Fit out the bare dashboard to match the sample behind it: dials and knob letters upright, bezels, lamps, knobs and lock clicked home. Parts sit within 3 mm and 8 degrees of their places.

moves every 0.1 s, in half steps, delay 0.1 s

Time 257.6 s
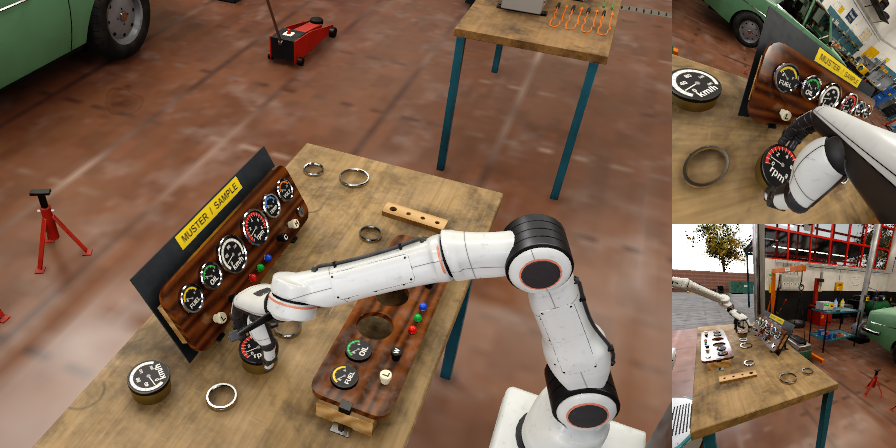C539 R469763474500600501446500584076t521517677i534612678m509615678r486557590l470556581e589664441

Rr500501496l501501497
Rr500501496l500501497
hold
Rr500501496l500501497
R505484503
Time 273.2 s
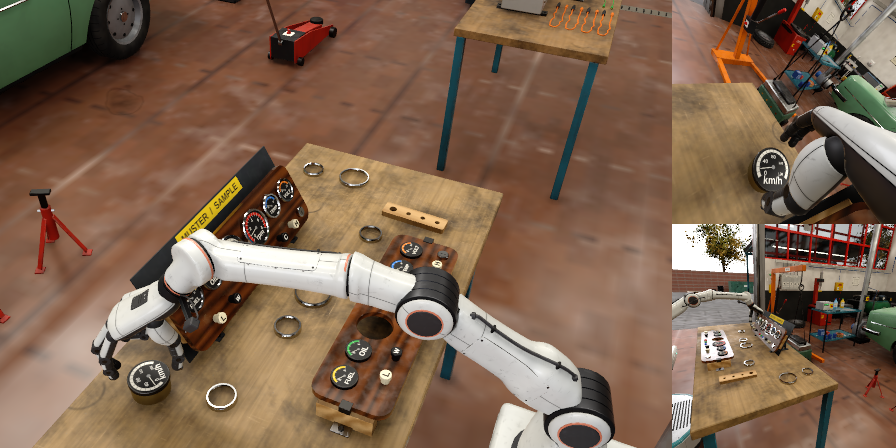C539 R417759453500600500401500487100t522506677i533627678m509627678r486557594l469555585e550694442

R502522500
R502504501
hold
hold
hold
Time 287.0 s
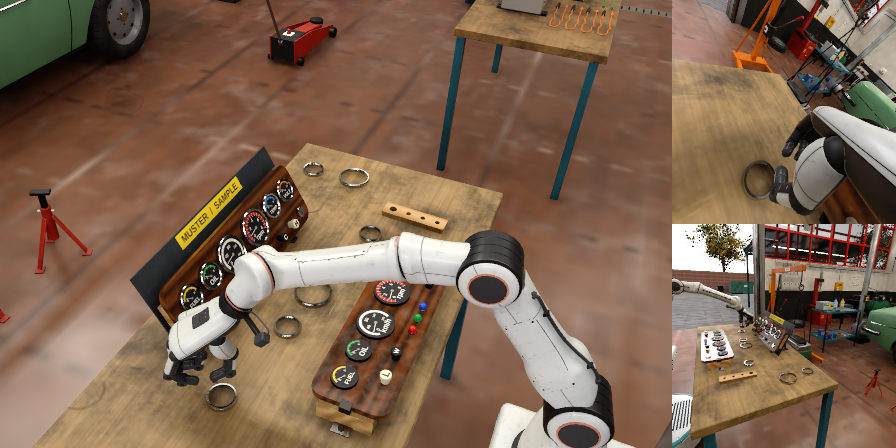C539 R445765452500600500402500478005t524545653i526581655m509562604r486557592l470556583e572672440

Rt501506499i500498499m500500499r500500499l500500499
Rt500502500i499502501m500500501r500500501l500499500
R503496503t500503499i500499500m500500499r500500499
Rt499499502i499503502m500500502r500500501l500500501
Rt500499501
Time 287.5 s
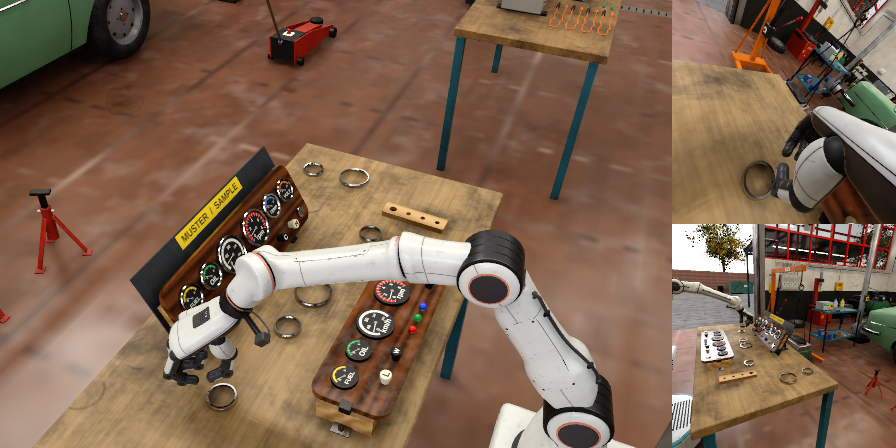C539 R445765452500600500402500478003t524548654i525584656m509562605r486557593l470555584e572672440

hold
Ri500501500
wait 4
R508512490
R511528479
R511540479
R507540486
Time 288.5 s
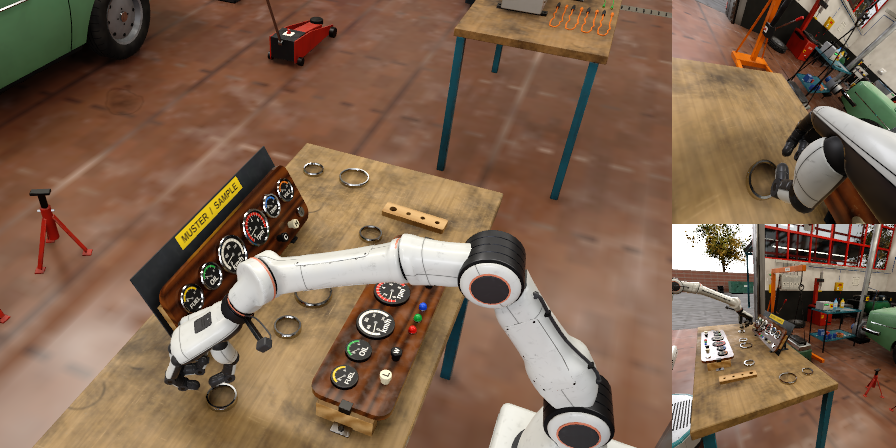C539 R446769449500600500402500478005t524548654i525585657m509562606r486557593l469556584e572672439

R505534495
R504524499
hold
hold
hold
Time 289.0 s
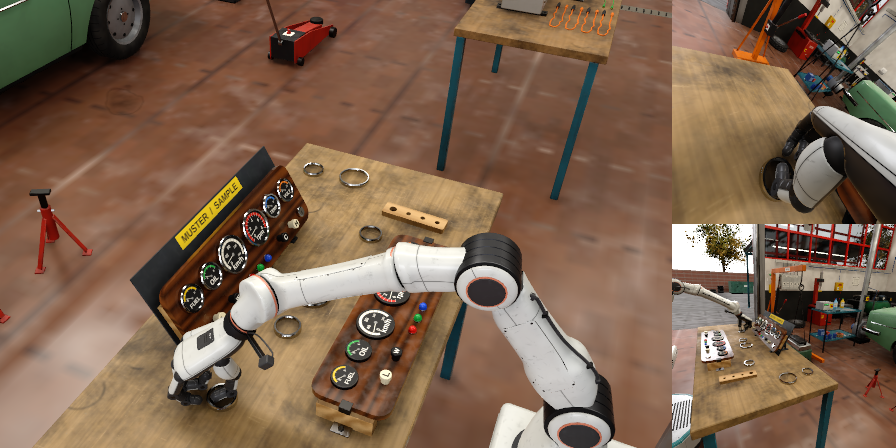C539 R446776448500600500402500478004t525548654i525585656m509562606r486557593l469556584e571673439

hold
Rt500505501i500496501
Rt500505500
Rt500505500i500496501
Rt500504500i501496501
Ri501495500
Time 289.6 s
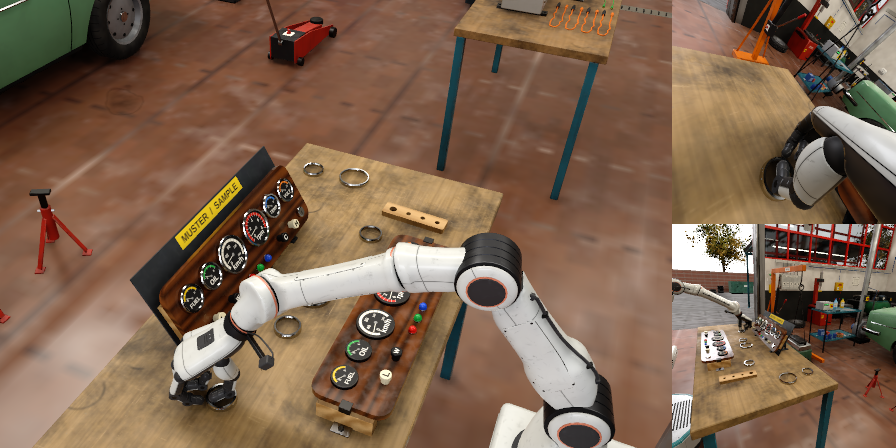C539 R446776448500600500402500478000t525553655i526581656m509562605r486557593l469556584e571673439

Rt500503500
Rt500500499i499500500
Rt500502498i500498499m500500498r500500498l501500498
Rt501504497i501496498m500499495r500500496l501501496
R502502501t501505497r500500496
Rt501505498i501495498m500500495r500500496l501501496
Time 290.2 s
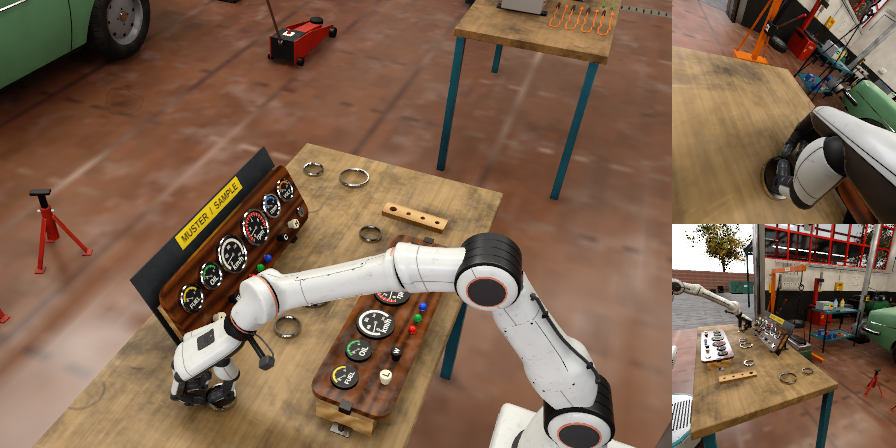C539 R446776448500600500402500478000t525555654i527578656m509561602r486557591l470556581e571673439

Rm500500495r500500496l501501497
Rr500500496l501501497
Rm500500496r500501496l500501497
Rm500500496r500501496l500500497
R506488501m500500496r499501496l500501497
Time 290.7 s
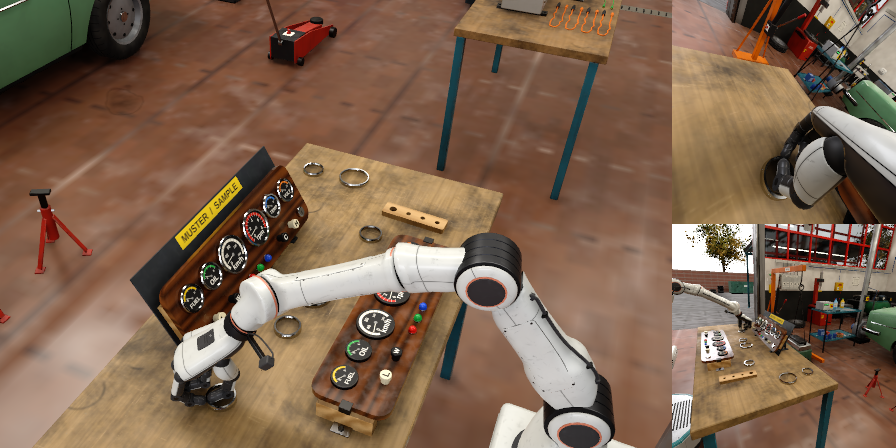C539 R446776448500600500402500478000t525555654i527577656m509561595r486558585l470558576e571673439

R511466502m500500496r499501496l500501497
R528450504500506502500
R558446509501516504500t500505498m500502497r500502498l500501498
R581454512501522504500
R591462511501526504500
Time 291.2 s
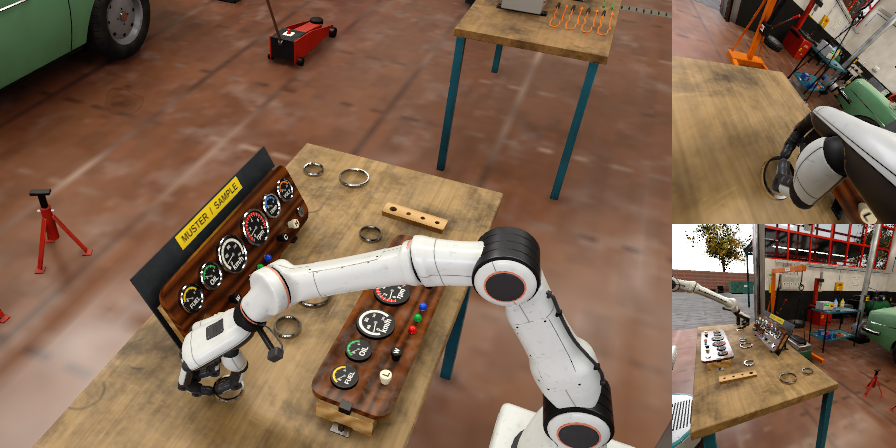C539 R455766450497600500401497486000t525555654i527578656m509563590r486559580l469559573e585664436

R595468510501526504500t501505498m500501499r499502499
R595470512501526504500
R595470512500526502500
R597470512500526502500
R597470512502524501500
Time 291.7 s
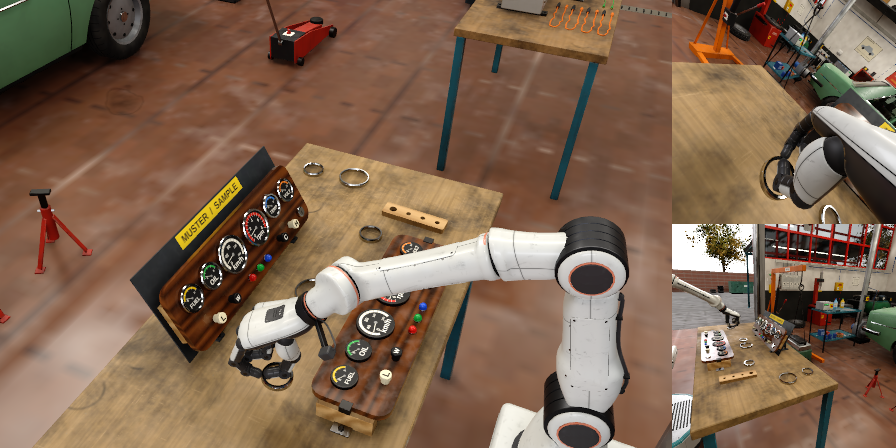C539 R480758453492600501401491512000t525555654i527578656m509564589r485561579l469560572e614656429

R596472514502524501500
R593474513500526502500
R589478512500528500500
R570492510502522500500
R541512509
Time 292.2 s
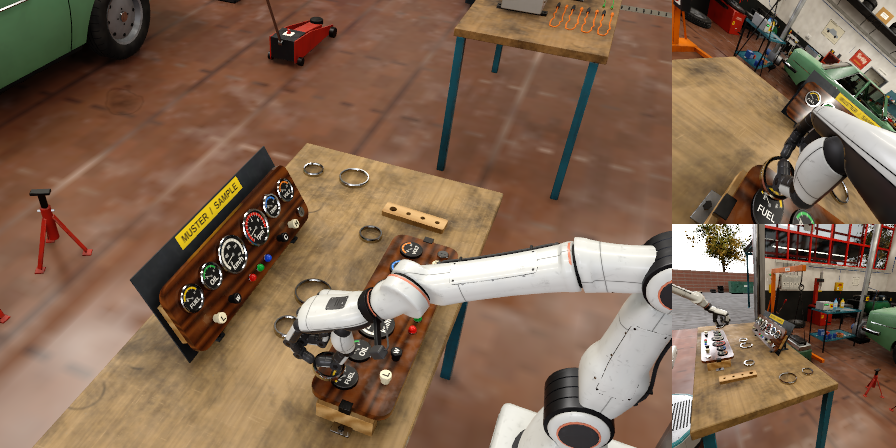C539 R505751456487599504408486536000t525555654i527578656m509564589r485561579l469560572e641658421

R519520504501502496500
R507512503
hold
hold
hold
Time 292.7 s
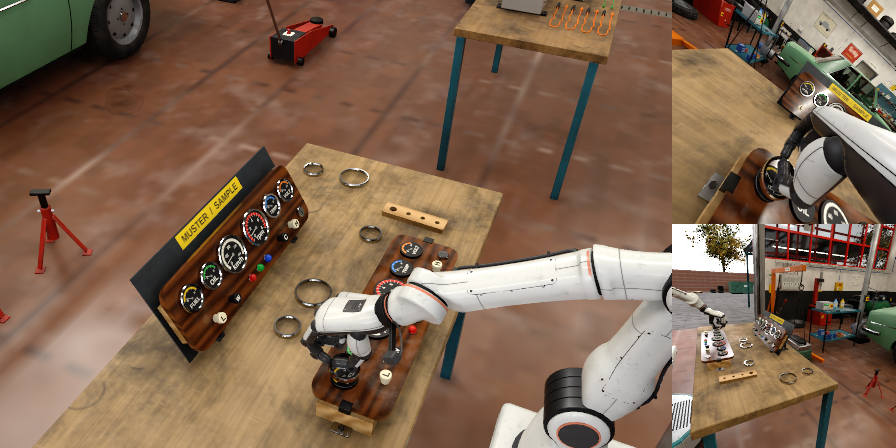C539 R509754457488599504408487538000t525555654i527578656m509564589r485561579l469560572e642658421

hold
R500500500
hold
R500500500
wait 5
R506510499
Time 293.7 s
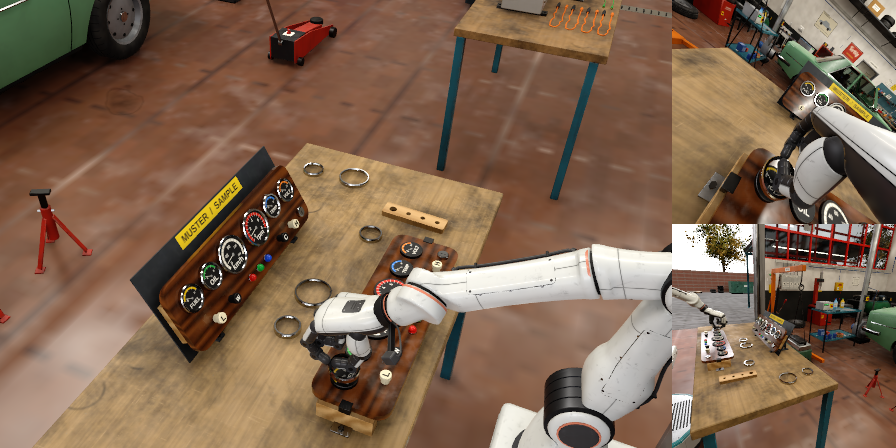C539 R509754457488599505408488538000t525555654i527578656m509564589r485561579l469560572e642658421

R510520498
R506520501
R500514502
R497508503
R495502503
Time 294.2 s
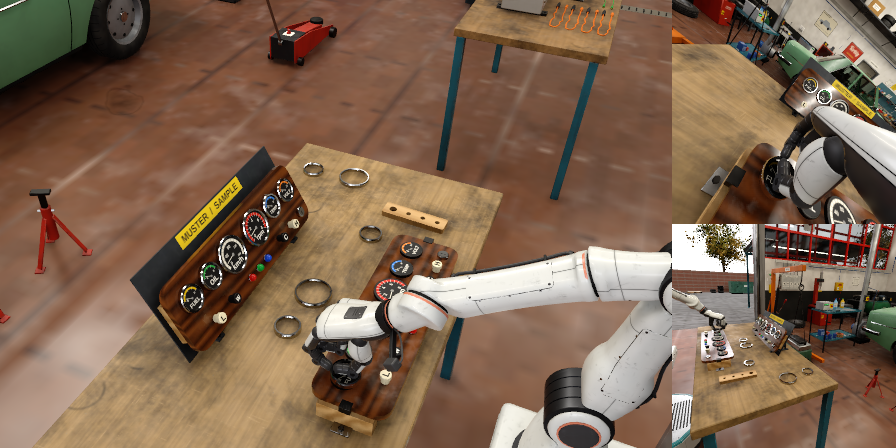C539 R510759457489599505408488538000t525555654i527578656m509564589r485561579l469560572e640657421

hold
hold
hold
R498498500t500503499i500497499
R498496500t500501500i500499500
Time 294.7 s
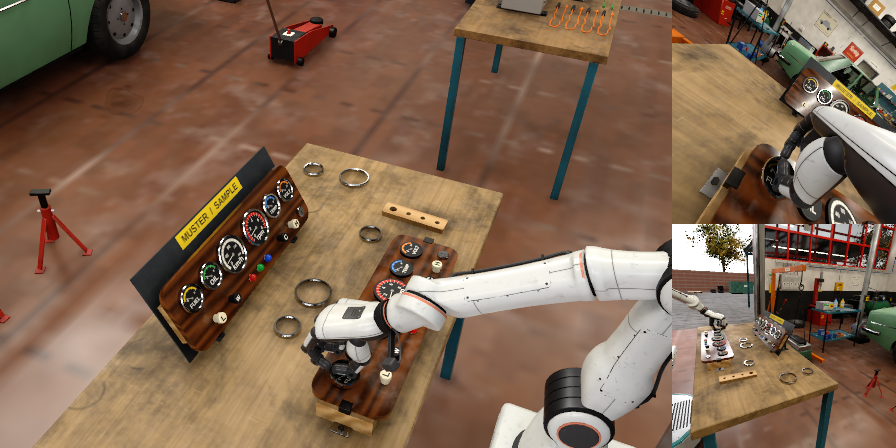C539 R509759457488599505408488538000t525555654i527577656m509564589r485561579l469560572e640657422

R502488500t500499500i500501500
R508482498500500498500t500499500i500502500
R515484494496500493500t500498499i500503499
R522492491495500489500t500497500i499505500m500499502r500499501l500499501
R526496488495500487500t500491500i499509500m500499508r500498506l501498505
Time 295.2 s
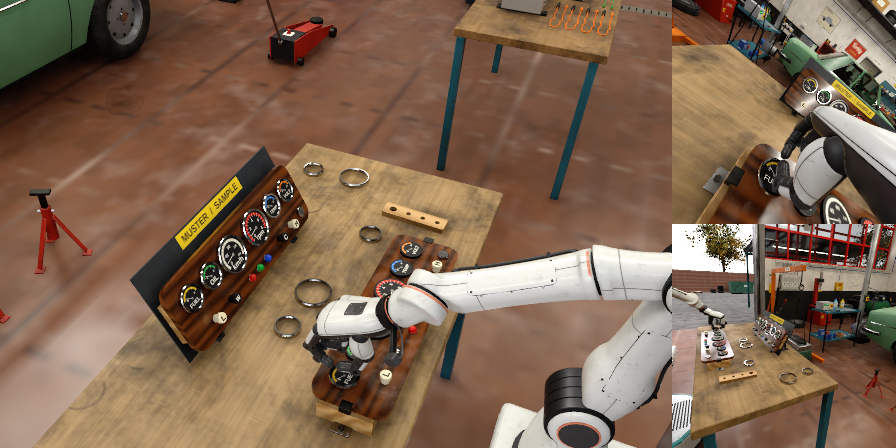C539 R512756456493600503408492538000t524552654i526581656m509564589r485561579l469559572e643658421

R526498488495500487500t500486501i498514501m500497511r500498505l500498504
R517506494496500491500t499486501i498513500m500498511r500498509l501498508
R506514499m500500508r500500506l500499505
R502518500t499496500i499504500m500501505r500500505l500501504
R500518500500500498500t500499499m500501503r500500503l501500502
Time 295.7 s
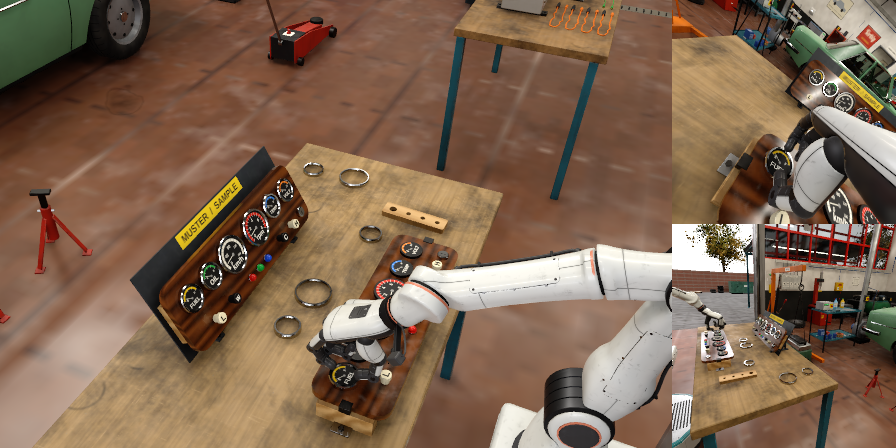C539 R516758454499600500408499538021t523536655i524596656m509562604r486559590l469557581e643658421

R500512500r500500503l501500502
Rr500499502
Rt501501500r500499502l500499502
hold
Rl501499501
Rt501502501i500502502
hold
R500516502
R500526502i499502502
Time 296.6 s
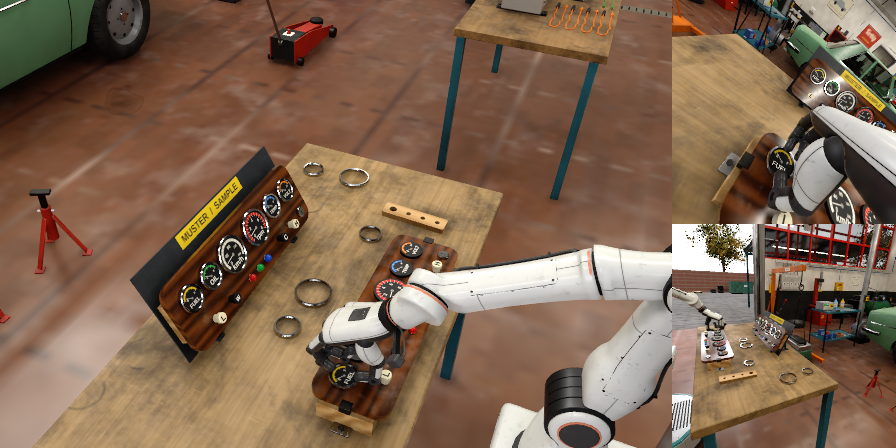C539 R516759454499600500408499538022t523536655i524596656m509562605r486557594l470556584e642658421

R502532500
R502536500
R502538500i499504503
Rt502504502
hold
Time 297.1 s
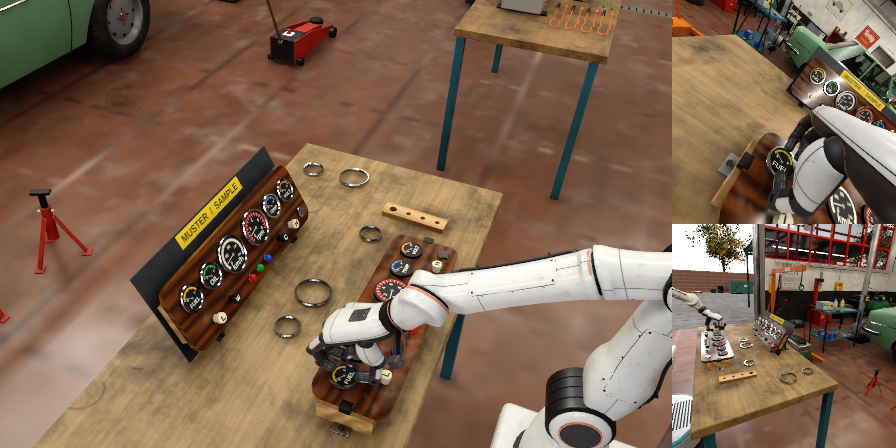C539 R516759454498600500408498538023t523535653i524595655m509562605r486557594l470556584e641658421

Rt502504503i499505505
hold
Rt502505503
R502534500t502502503i498509505
R502518500i498510505
R502500500t502501503i498511505
R500484500i498511504
R499474502t501498501i498510503
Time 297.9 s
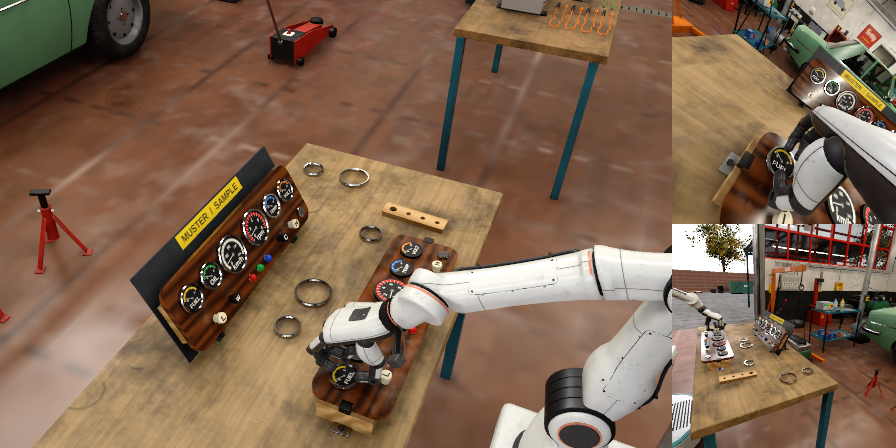C539 R516758453499600500408499538023t525536656i523600658m509562605r486557594l470556584e643658421

R499480502t499498499i500500499
Rt499497498i501494497
hold
Rt499499499i501496498
R499498504i500498499
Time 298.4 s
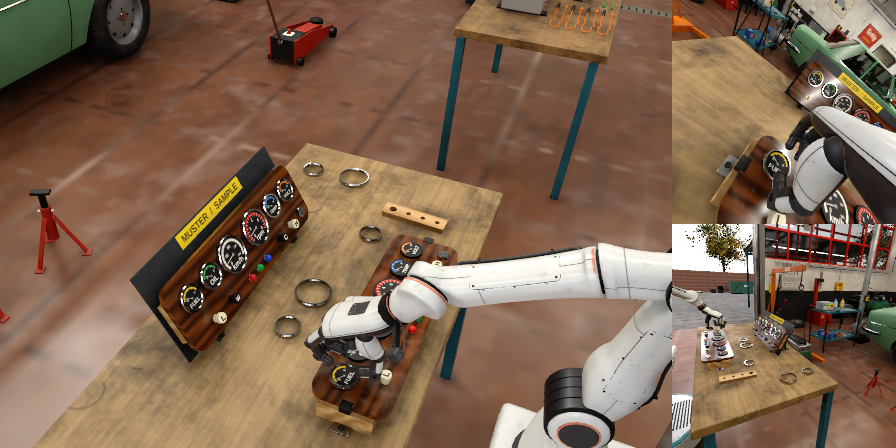C539 R516755454500600500408500538027t524533655i523601657m509562605r486557594l470556584e643658421

R488496519t500506500i501493500
R472494539t501512500i502488500
R457494562t501513500i501488500
R448496576i501495500
R445502579t500498500
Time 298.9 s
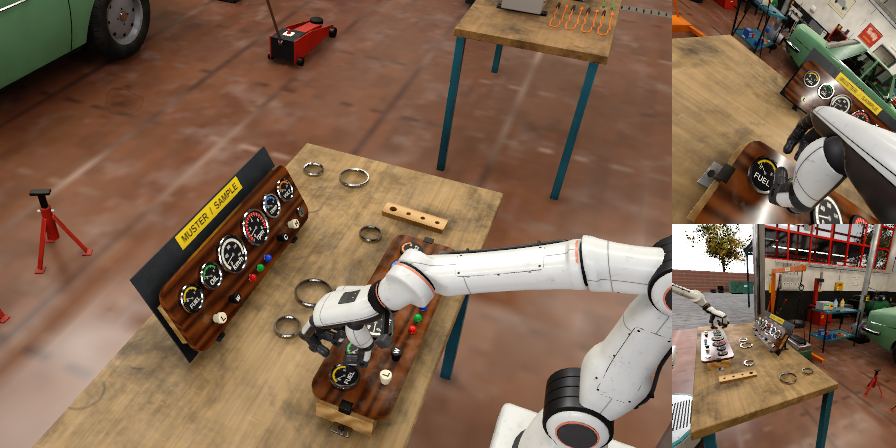C539 R509754464500600500407500538009t524545655i525589657m509562605r486557594l470556584e630656423

R443508581t500497498i501495498m500500499r500500499l500500499
R445516581t500495500i500497500m500500501r500500501l500500501
R445520581t500504500
R447524578t500506499i500496499m499500500r500500499l501500500
R446526577t501514496i502489495m500500496r500500496l501500496
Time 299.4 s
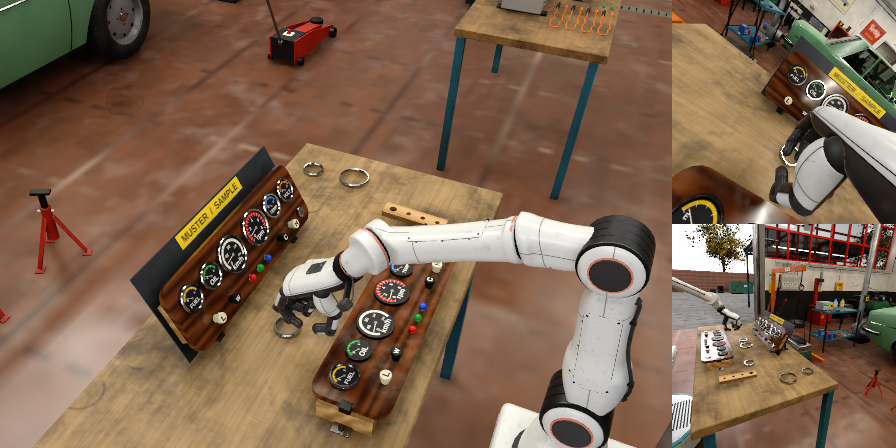C539 R492757486501600499407501538008t524544654i525586657m509562605r486557594l470556585e608657435

R448528574t501500500i500499500m499500500r500500499l501500500
R451526571t500498502i499504502m500500502r500500501l500500501
R461522559
R472514539r500500501l500500501
R486504520
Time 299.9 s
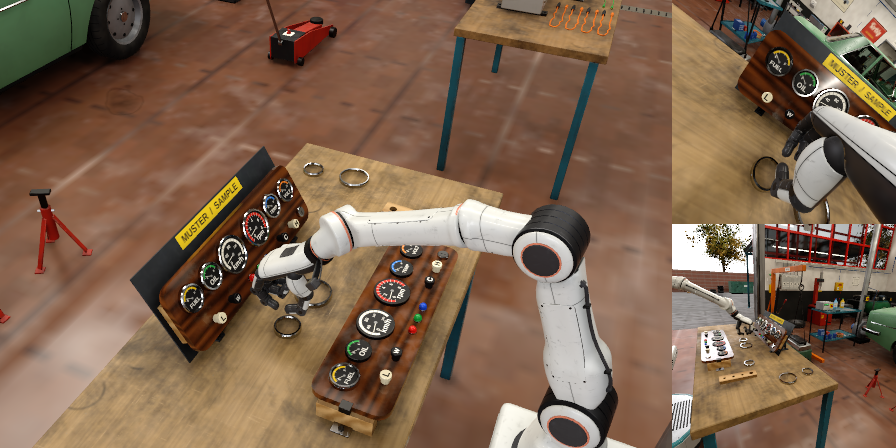C539 R479765504501600499407501538004t525548655i525585657m509562606r486557593l470556584e592663446

hold
hold
hold
hold
R502500500
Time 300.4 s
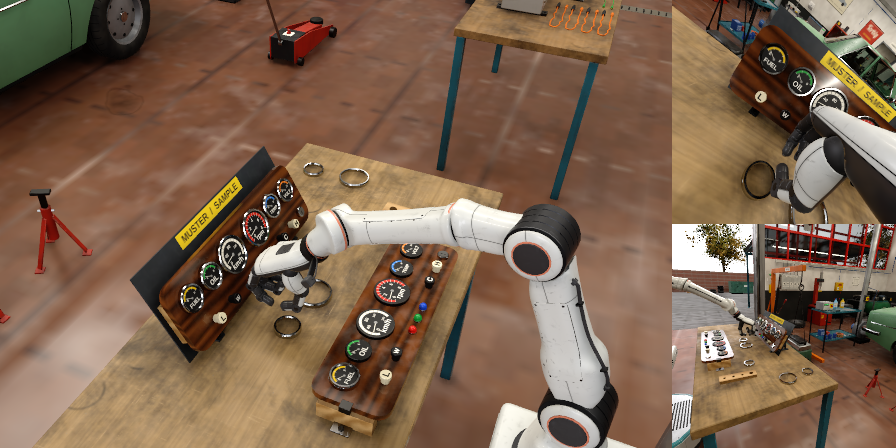C539 R478765506500600500408500538005t525548655i525585657m509562606r486557594l470555585e592663446

hold
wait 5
R503496497
hold
hold
hold
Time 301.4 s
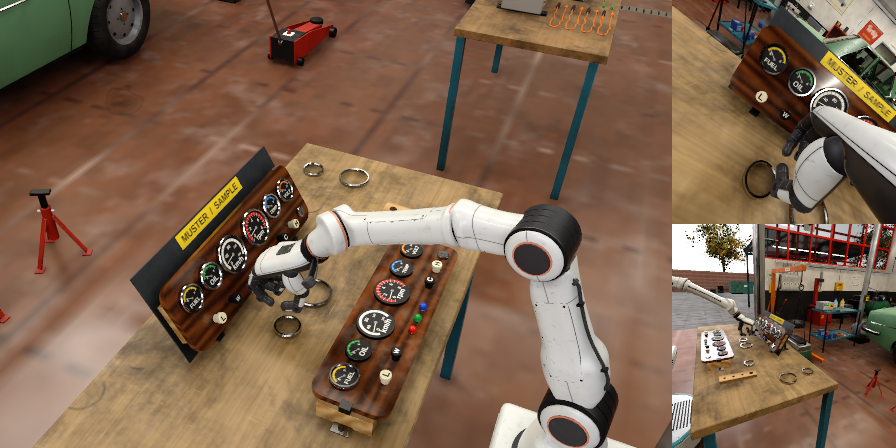C539 R478765506500600500408500538005t525548655i525585657m509562606r486557594l470555585e592663446

hold
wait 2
R500512490
R499528480
R499540478
R499540486
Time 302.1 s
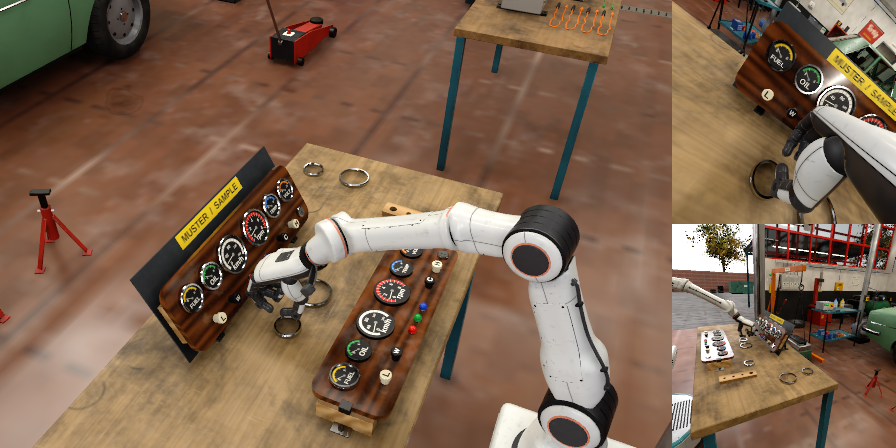C539 R478770502500600500408500538005t525548655i525585657m509562606r486557594l470555585e591663446

R501534494
R503524497
R504510499
R504508499
hold
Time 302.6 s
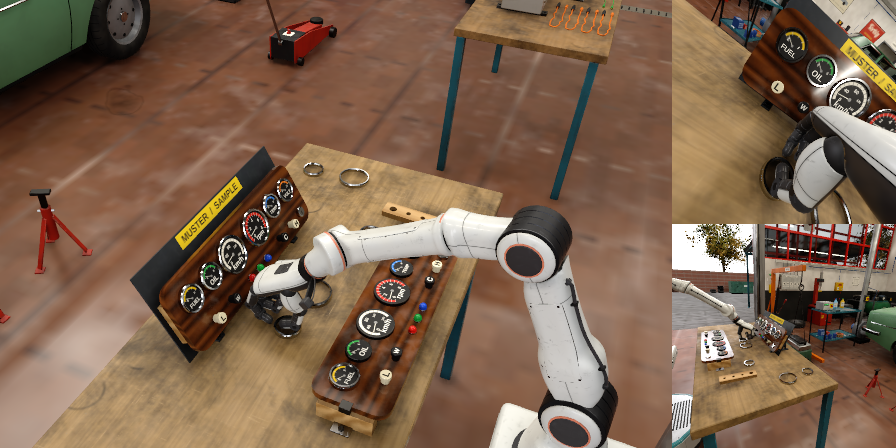C539 R477775502500600500408500538004t525548655i525585657m509562606r486557594l470555585e589664447

hold
Rt500506500i501495500
hold
Ri501495500
Rt500503500i500496501
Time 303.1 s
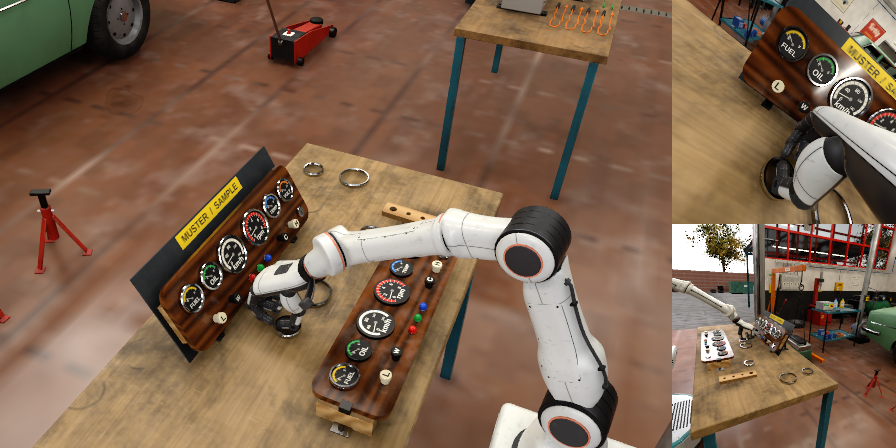C539 R477776502500600500408500538000t525553655i526580656m509562606r486557594l470555585e589664447

Rt500503500i500496501
Rt500498500i499501501
Rt500500498i500499499m500500499r500500499l500500499
Rt500503497i500498498m500500496r500500496l501501497
Rt501505497i501496498m500499495l501501496
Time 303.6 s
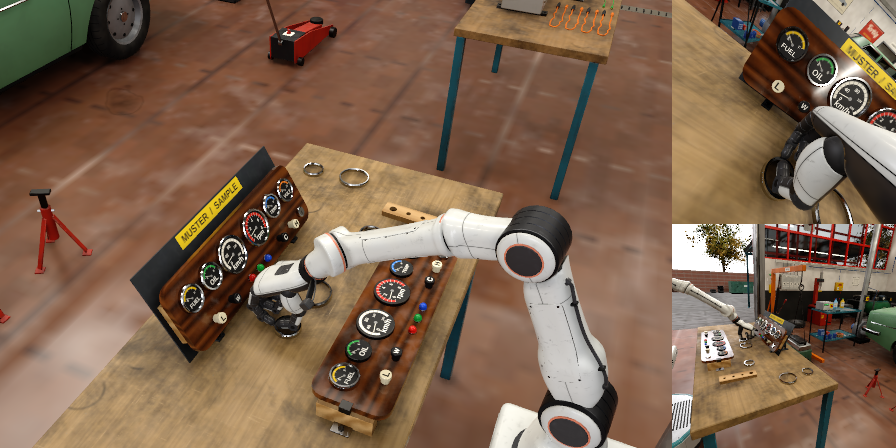C539 R477776502500600500408500538000t524554654i526578655m509562604r486557593l470556583e589664447

Rm500500495r500500496l501501496
Rt501504499m500500495r500500496l501501496
Rm500500496r500500496
Rm500500496r500501496l500501497
Rm500500496r500501496l500501497
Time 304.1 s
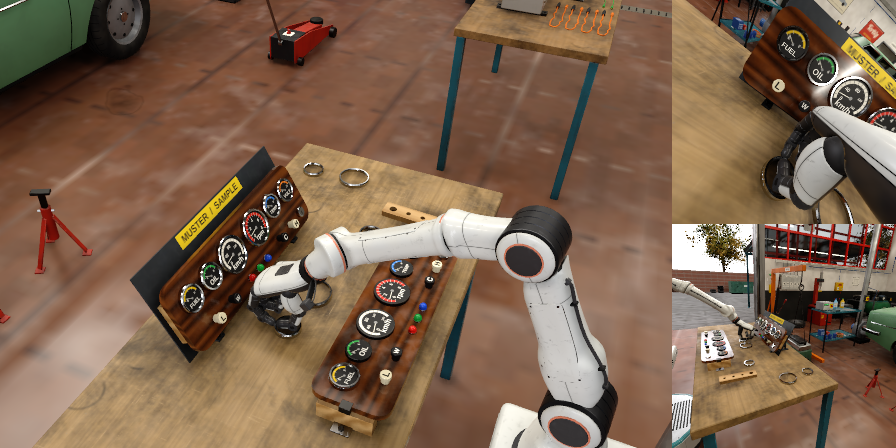C539 R477776502500600500408500538000t525555653i527578655m509562597r486557586l470557578e589664447

R502500500m500500496r500501496l500501497
R505486497m500500496r500501496l500501497
R509460494m500501496l500501497
R527442483500502502500i500496499r499501497
R555440464501504504500m500502498r499502498
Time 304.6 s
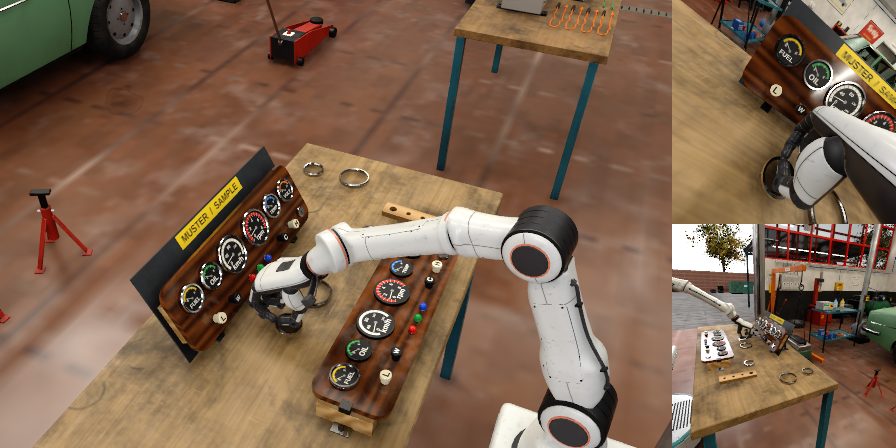C539 R480769500499600500408499539000t525555654i527578655m509563590r486559581l469559573e594662443

R574448449503504505500t500504499
R583452443503506505500t500505498i501495498m500501499r500502499
R585458441501506506500
R585460441501504504500
R583462443503504503500
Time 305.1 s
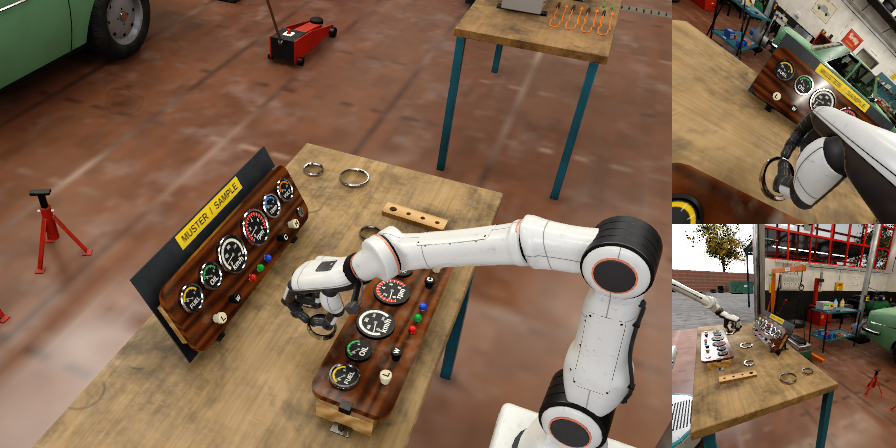C539 R501757485492600504410491543000t524555654i526577656m509564589r486561579l469559572e622655427

R585462443503506503500
R571480452500504502500
R544506469
R521520485
hold
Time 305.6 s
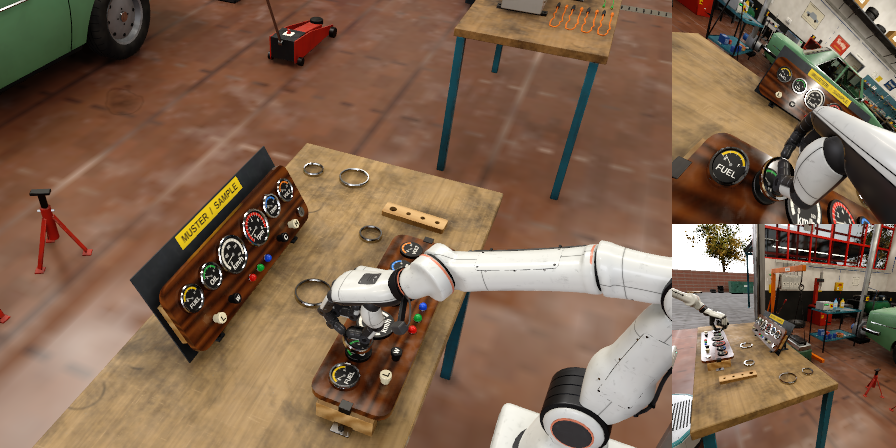C539 R517754475488599506412487546000t524555654i526577656m509564589r486561579l469559572e642658416

hold
R500500500
hold
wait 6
R500500502
hold
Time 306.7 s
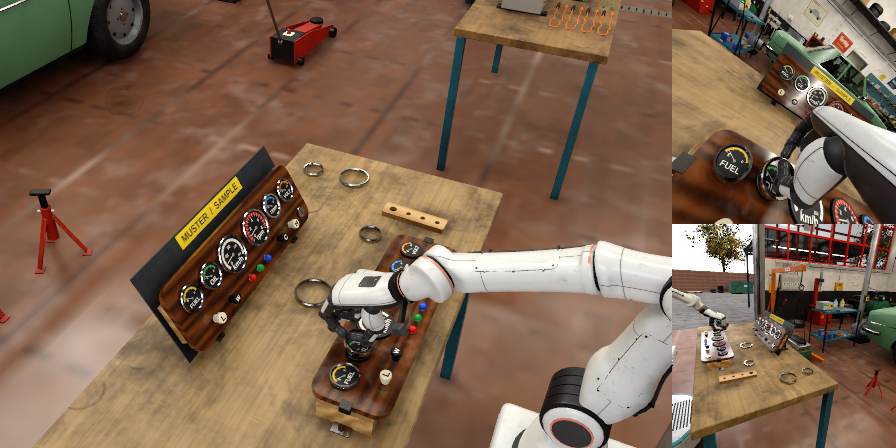C539 R517754475489599506412488546000t524555654i526577656m509564589r486561579l469559572e641658417

hold
hold
hold
hold
R500500500
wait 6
R504510499
R506520499
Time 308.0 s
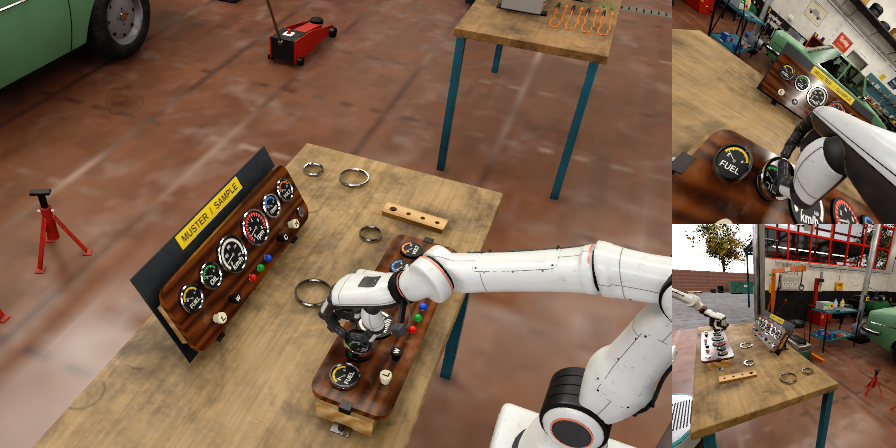C539 R517755475489599506412488546000t524555654i526577656m509564589r486561579l469559572e641658417

R504520501
R499514502
R495506503
R495502503
R497500503
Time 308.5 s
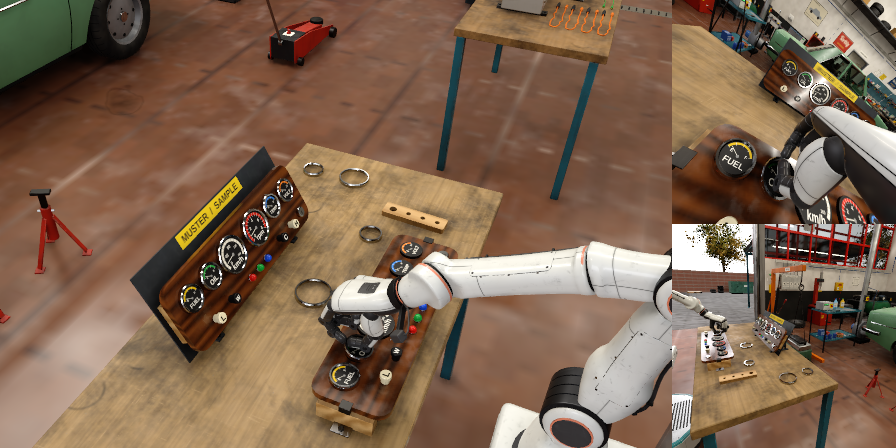C539 R517759475490599505412488546000t524555654i526577656m509564589r486561579l469559572e639657418

hold
hold
R500496500t501504498
R500494500t500502499i500499499
R502488500t500499500i500501500
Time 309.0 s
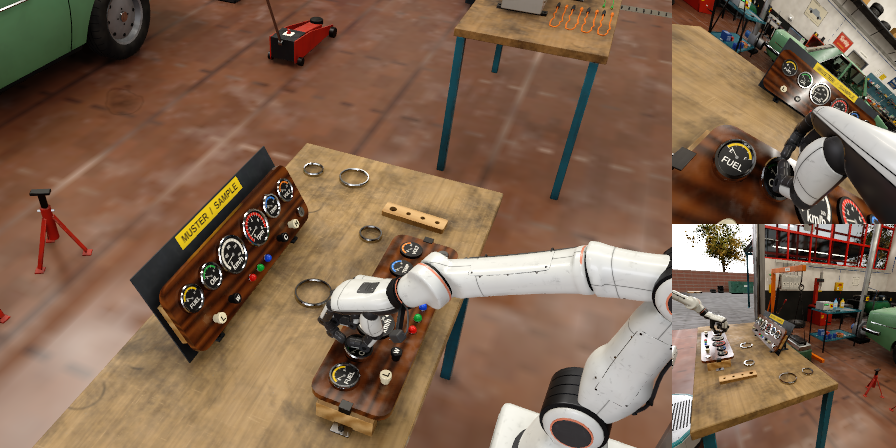C539 R516758475489599506412488546000t524554654i526577656m509564589r486561579l469559572e639657418

R506484499500500498500t500499500
R513486493497500495500t500498500i500502500
R522492489493500489500t500497500i499504500m500499502r500499501l500499501
R527496485493500487500t500492500i498510500m500499508r500500505l501498505
R525498486493502489500t500486502i498514501m500499508r500498505l500498504
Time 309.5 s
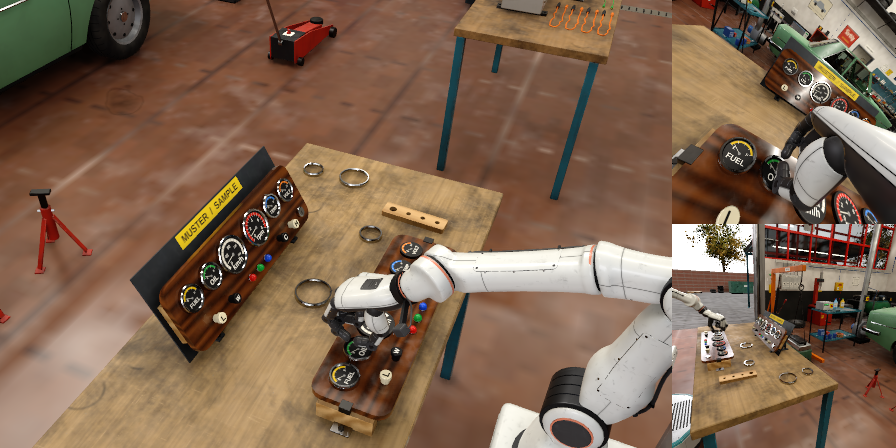C539 R521756472495600502411495546002t524550655i526582656m509563592r486560581l469558574e642658416

R515506492496500491500t500487500i498514501m500499506r500497509l501498508
R505512497m500500508r500499506l500499505
R500518500499500496500t500496500m500499508r500500505l500500504
R500520500t500499500i500502500r500500503l501500502
Rr500500503l501500502
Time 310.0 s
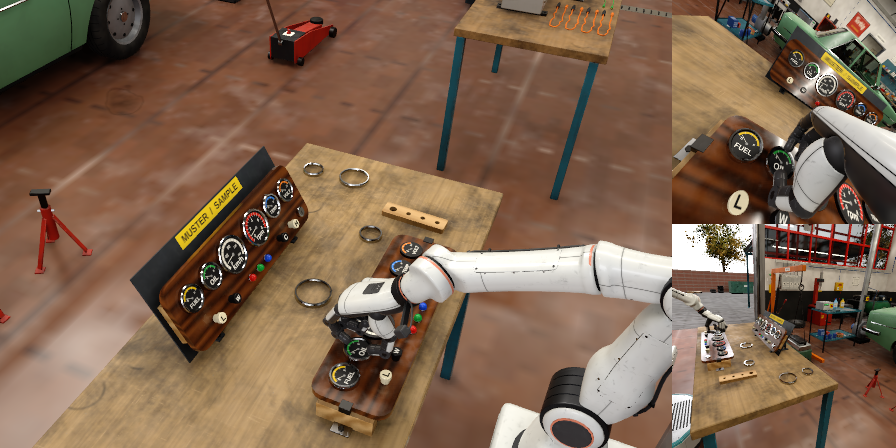C539 R523759471500600500411500547021t524536655i524595656m509562604r486558590l469556582e641658417

R502508500l501500502
Rr500499502l500499502
hold
Ri499502501
Ri499503502
R502510500
R502516500
R500526500
R502532500i499504503
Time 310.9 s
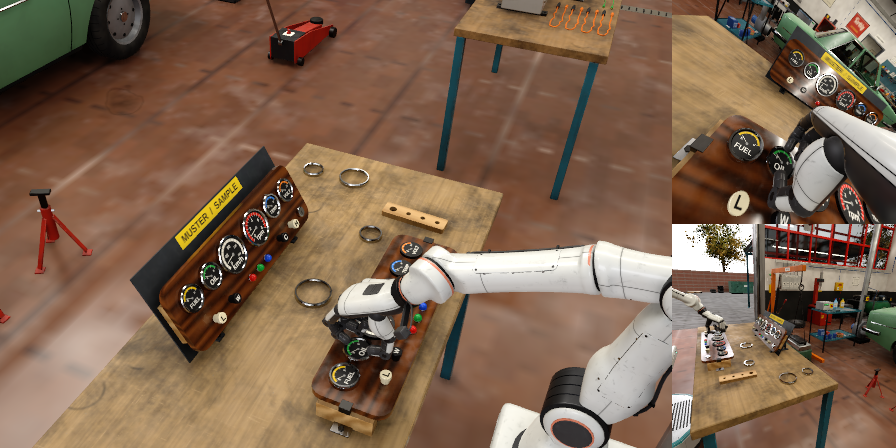C539 R523759471499600501411499547021t524536654i524595655m509561605r486557594l469555584e641658417

R502536500t500502501
R502538500i499505504
Rt500503502i498506504
Rt500504503i498507505
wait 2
R502518500t500501503i498511505
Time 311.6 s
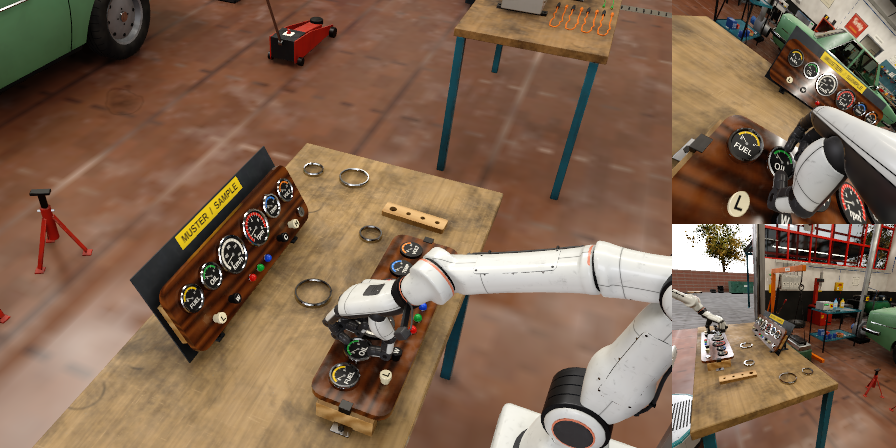C539 R523759471499600500412499547022t523535653i524595655m509561605r486557594l469555584e640658417

R502500500i498512506
R500484500t500499503i498513505
R498474500t500498501i498512504
R500480502t500498499i500502500
R500492502t500498498i501494497
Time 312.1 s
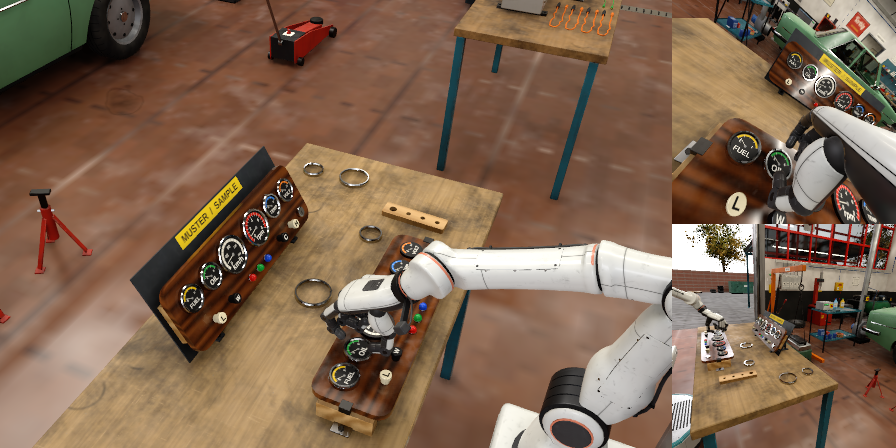C539 R523755471500600500411500547029t524535656i522608660m509561605r486557594l469555584e642658416

Ri501492496
hold
R499500504i501497499
R490496525t501506500i501493500
R475492549500498500500t501510500i501488500
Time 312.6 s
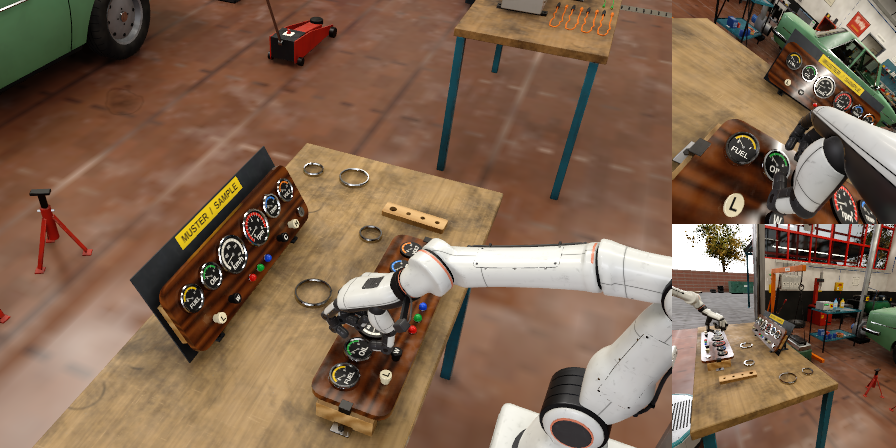C539 R522755473500600500411500546025t524534655i524599656m509561605r486557594l469555584e640658417

R462494573498496500500t501510500i501488500
R455498589t500509500i500495500
R453502597500498502500t500503500i500499500
R453508596502496501500t500499498i501495498m500500499r500500499l501500499
R453514596502496501500t500495500i500497500m499500501r499500500l501500500
